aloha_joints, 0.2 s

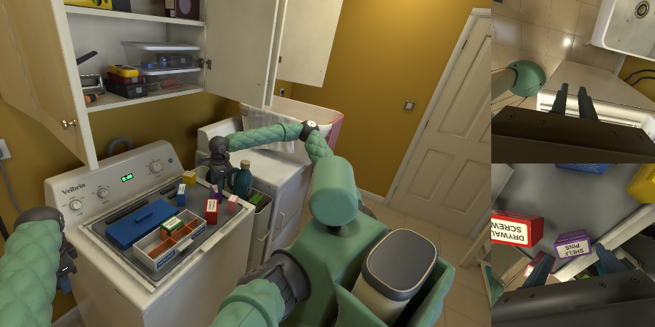R joints 112 29 -98 111 -71 85 2, 655 14 104, -1 0 -100, 98 -22 -1, 81. L joints 40 124 -36 123 116 -84 -64, 415 657 148, 0 0 -100, 96 28 0, 20. Torso joints 545. Base. Camera -169 602 785, 64 -60 -48, -64 -77 10
[0.697, 2.162, -0.632, 2.139, 2.019, -1.458, -1.115, 0.19, 1.955, 0.512, -1.718, 1.942, -1.241, 1.491, 0.042, 0.74, 0.545, 0.000, 0.000, 0.000]

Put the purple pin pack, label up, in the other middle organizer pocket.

[0.697, 2.161, -0.631, 2.139, 2.019, -1.459, -1.114, 0.19, 1.942, 0.512, -1.724, 1.946, -1.257, 1.481, 0.045, 0.74, 0.545, 0.000, 0.000, 0.000]
